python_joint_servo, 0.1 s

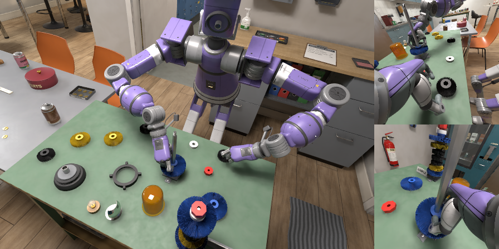R joints 93 40 -82 110 50 -49 63, 500 6 61, -14 36 -92, 94 35 0, 17, tips 18 24 107, 17 67 108, 6 45 63, -10 43 56. L joints 98 82 -95 117 120 -48 -39, 337 221 51, -34 -20 -92, -50 86 0, 29, tips 16 -16 107, 16 -78 108, 6 -43 74, -10 -40 66. Torso joints 399. Base. Camera 948 197 776, -68 -23 -70, -39 92 8
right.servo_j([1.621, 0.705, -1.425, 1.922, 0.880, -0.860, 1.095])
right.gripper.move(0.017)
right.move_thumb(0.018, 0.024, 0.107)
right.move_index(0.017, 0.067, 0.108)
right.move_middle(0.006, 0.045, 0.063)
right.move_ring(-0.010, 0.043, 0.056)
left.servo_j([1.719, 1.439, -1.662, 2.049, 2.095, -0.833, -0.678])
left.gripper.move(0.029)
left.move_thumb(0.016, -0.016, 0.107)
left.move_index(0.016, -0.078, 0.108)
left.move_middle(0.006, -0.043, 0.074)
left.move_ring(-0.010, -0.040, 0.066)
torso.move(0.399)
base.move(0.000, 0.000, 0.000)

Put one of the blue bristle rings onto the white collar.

right.servo_j([1.614, 0.704, -1.427, 1.914, 0.873, -0.852, 1.093])
right.gripper.move(0.002)
right.move_thumb(0.017, 0.028, 0.106)
right.move_index(0.018, 0.062, 0.106)
right.move_ring(-0.010, 0.042, 0.057)
left.servo_j([1.718, 1.438, -1.663, 2.047, 2.095, -0.833, -0.678])
left.gripper.move(0.030)
left.move_thumb(0.016, -0.015, 0.106)
left.move_index(0.016, -0.077, 0.107)
left.move_middle(0.006, -0.044, 0.074)
